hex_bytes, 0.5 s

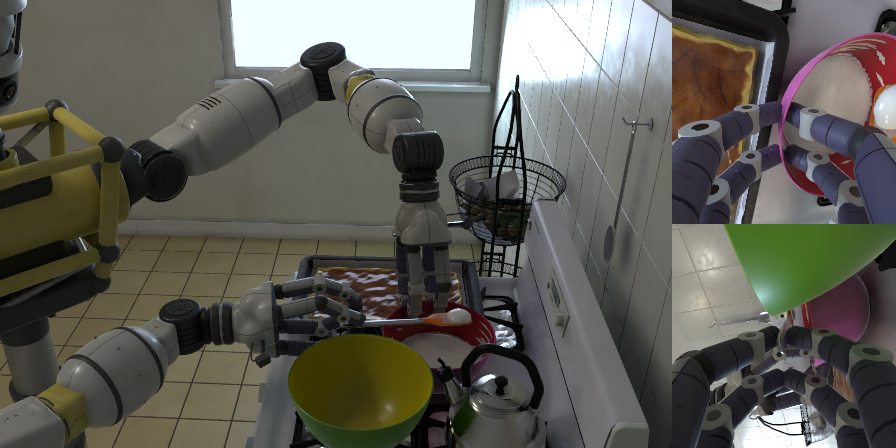R 25 874 1214, 100 -2 8, 1 99 15, 2, tips 30 -14 234, 29 14 233, -29 9 233, -29 -9 233. L 180 933 1315, 5 94 -33, 13 -34 -93, 0, tips 29 10 234, 29 -11 234, -29 -11 233, -29 12 234. Camera 1038, 0 48 88, 100 1 0

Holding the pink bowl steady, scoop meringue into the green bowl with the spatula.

8CB55D5DC8208CE914FFF800800800800800800800800800800800800800800800800800800FFF8008008008008117F8800800800800800800
